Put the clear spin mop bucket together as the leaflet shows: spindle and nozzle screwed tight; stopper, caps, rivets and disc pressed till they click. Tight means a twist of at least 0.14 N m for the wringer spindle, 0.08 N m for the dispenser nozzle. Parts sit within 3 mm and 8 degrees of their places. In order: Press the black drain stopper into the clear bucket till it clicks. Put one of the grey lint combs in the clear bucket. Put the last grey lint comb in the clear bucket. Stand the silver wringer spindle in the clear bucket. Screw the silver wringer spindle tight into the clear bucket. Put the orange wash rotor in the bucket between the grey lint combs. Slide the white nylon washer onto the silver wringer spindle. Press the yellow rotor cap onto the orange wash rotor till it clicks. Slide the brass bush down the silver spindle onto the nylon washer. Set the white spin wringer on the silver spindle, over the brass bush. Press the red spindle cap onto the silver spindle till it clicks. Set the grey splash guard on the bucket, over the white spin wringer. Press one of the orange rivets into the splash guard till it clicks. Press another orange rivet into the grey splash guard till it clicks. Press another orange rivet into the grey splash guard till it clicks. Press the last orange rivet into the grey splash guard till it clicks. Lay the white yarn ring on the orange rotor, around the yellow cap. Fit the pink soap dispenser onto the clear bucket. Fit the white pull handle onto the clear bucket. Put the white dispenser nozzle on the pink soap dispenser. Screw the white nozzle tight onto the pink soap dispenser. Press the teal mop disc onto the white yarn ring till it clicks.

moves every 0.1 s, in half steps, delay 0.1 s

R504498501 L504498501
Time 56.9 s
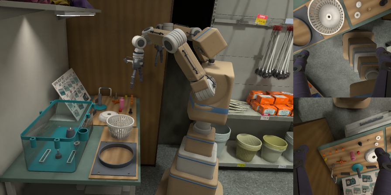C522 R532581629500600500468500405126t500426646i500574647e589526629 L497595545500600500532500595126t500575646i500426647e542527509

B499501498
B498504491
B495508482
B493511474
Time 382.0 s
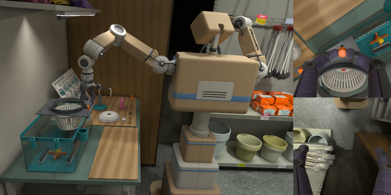C522 R624561638500600500400500494126t500426646i500574647e649504584 L436618503500600500455500411011t500515645i500487646e466529545

hold
hold
hold
L501500498503500505500
L500504500506500508500e494510495
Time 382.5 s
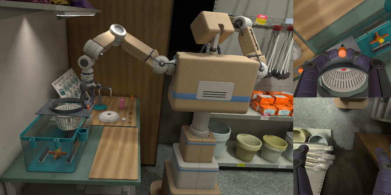C522 R624561638500600500400500494126t500426646i500574647e649504584 L436618504500600500455500411011t500515645i500487646e466529546

L501502498505500507500
hold
hold
hold
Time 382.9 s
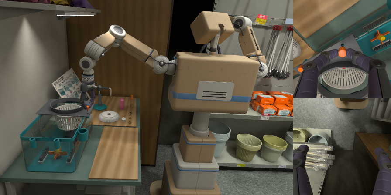C522 R624561638500600500400500494126t500426646i500574647e649504584 L436619504496600503455500411011t500515645i500487646e466530545

hold
L503502497501500498500
L503506497
L501508498
L501508498
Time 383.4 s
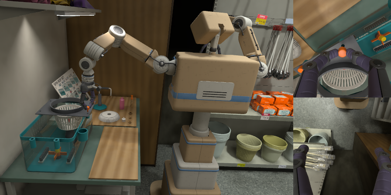C522 R624561638500600500400500494126t500426646i500574647e649504584 L436620504497600503455501411011t500515645i500487646e465531544

L504508498
L504510498
L503510497
L501508498
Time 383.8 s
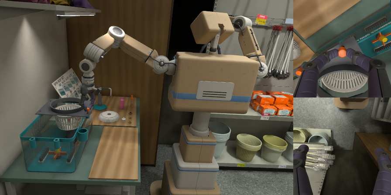C522 R624561638500600500400500494126t500426646i500574647e649504584 L436623504497600503455501411011t500515645i500487646e465532544

L501508498
L503508500e493516502
L504508498
L503506497
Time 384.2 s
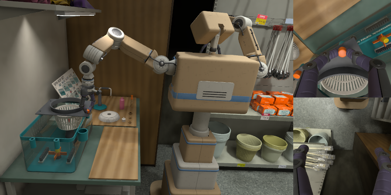C522 R624561638500600500400500494126t500426646i500574647e649504584 L436625504496600503455501411011t500515645i500487646e464534544

hold
hold
L504496498
Lt500487494i500520491
Lt500495498i500508497
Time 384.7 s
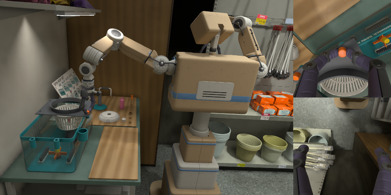C522 R624561638500600500400500494126t500426646i500574647e649504584 L436626504496600503455501411011t500515645i500487646e463535545

Lt500501500i500499500
Lt500503500i500497500
Lt500504500i500496500
hold
Lt500501500i500497500
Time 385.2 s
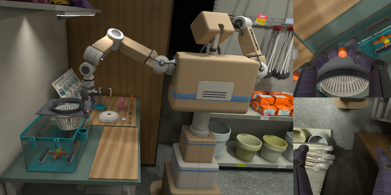C522 R624561638500600500400500494126t500426646i500574647e649504584 L436626504496600503455501411019t500519646i500484646e463535545

Li500497500
L501496498t500501500
L501482498
L501468496
L494472485
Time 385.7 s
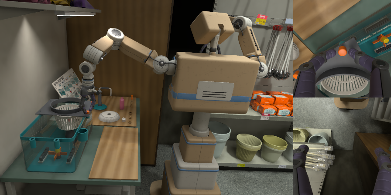C522 R624561638500600500400500494126t500426646i500574647e649504584 L435624504496600503455501411024t500521646i500480646e464535545

L487488471
L488504474
L496512486
L503514497
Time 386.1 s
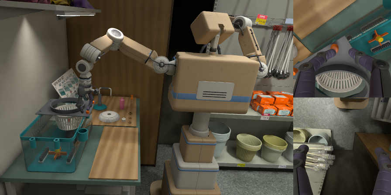C522 R624561638500600500400500494126t500426646i500574647e649504584 L433623500497600503455502411024t500521646i500480646e463535540

L503518500
L501518498
L501512496i500497503
L501492493i500496504
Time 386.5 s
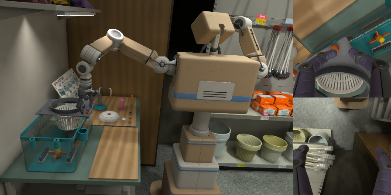C522 R625561638500600500400500494126t500426646i500574647e649504584 L433624500497600504454502411021t500521646i500483643e463536540

L501472496i500495505
L503470497i500496503
Li500499500
Li500502499
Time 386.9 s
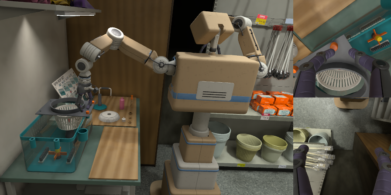C522 R624561638500600500400500494126t500426646i500574647e649504584 L433620499497600503455501411026t500521646i500478648e464534540

L503496500
L503496500500502500500i500501499
L510488513500506500500
L520480529500512500500
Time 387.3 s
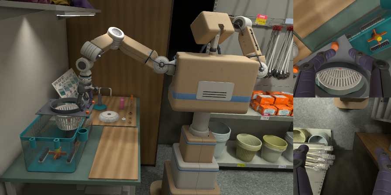C522 R624561638500600500400500494126t500426646i500574647e649504584 L434620500497600503454501411024t500521646i500480647e464533540

L532482552502522501500
L542492571502530501500e520482571
L548498581502534501500e528474573
L548498583502536501500
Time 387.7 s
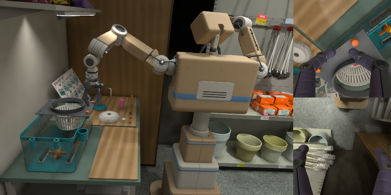C522 R625561638500600500400500494126t500426646i500574647e649504584 L440618513496600504439500421025t500521646i500480647e467530552

L549496582503536500500
L547496578503534500500
L541496567503528500500
L532498555503524500500
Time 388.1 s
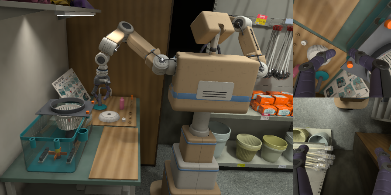C522 R624561638500600500400500494126t500426646i500574647e649504584 L450618530496600506421500439025t500521646i500480647e474526568

L520498532501514498500
L510496510501506498500
hold
hold
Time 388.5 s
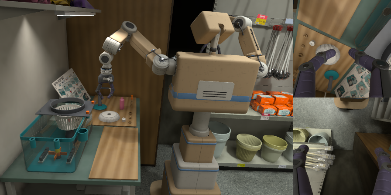C522 R624561638500600500400500494126t500426646i500574647e649504584 L453617537497600507416501446025t500521646i500480647e478525575

hold
hold
B502502500
B509511500
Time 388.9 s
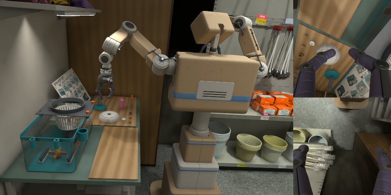C522 R624561638500600500400500494126t500426646i500574647e649504584 L453617537497600507416501446025t500521646i500480647e478525574

B519523500
B529533500
B534539500
B535541500
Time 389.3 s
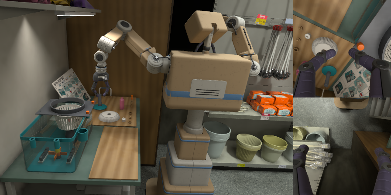C522 R616560644500600500400500494126t500426646i500574647e639504591 L445617543497600507416501446025t500521646i500480647e469525581

B533538500
B527531500
B518521500
hold
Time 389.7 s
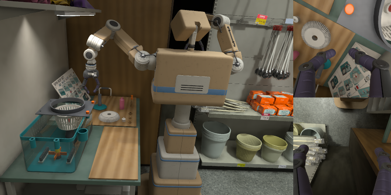C522 R597561659501600500400501494126t500426646i500574647e624504603 L426618557497600507416501446025t500521646i500480647e453525594

hold
hold
hold
hold
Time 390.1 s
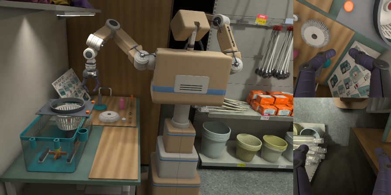C522 R598560658500600500400500494126t500426646i500574647e622504604 L426617557497600507416501446025t500521646i500480647e451525595

hold
hold
hold
L516500521502510501500t500503500i500497500
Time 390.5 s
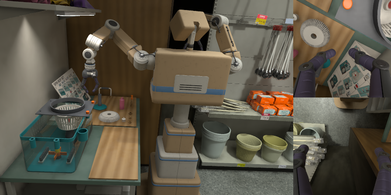C522 R597561659500600500400500494126t500426646i500574647e621504605 L425618558497600507416501446025t500521646i500480647e451525595

L529506547502520501500
L541516570502530501500
L549526585502534501500
L554532591502538501500
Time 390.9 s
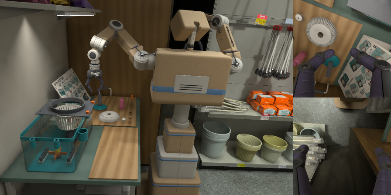C522 R597561659500600500400500494126t500426646i500574647e621504605 L431620569497600508408501460030t500524646i500477647e456526603

L553532590503538500500
L553530587503538500500
L553530590504538501500
L553530593504538501500
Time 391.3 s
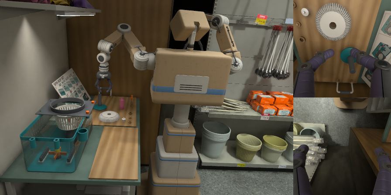C522 R597561659500600500400500494126t500426646i500574647e621504605 L441627586499600509401501484030t500524646i500477647e469531617

R503500497 L555530594504540501500
L553530590503538500500
L553530590504538498500
L552532592506538499500
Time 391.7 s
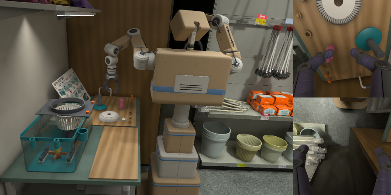C522 R597561659500600500400500494126t500426646i500574647e621504605 L453635609502599511401501516030t500524646i500477647e485537627

L553532593506538499500e573524518
L554530591503538500500
L554530591503538500500
L553530590506538499500
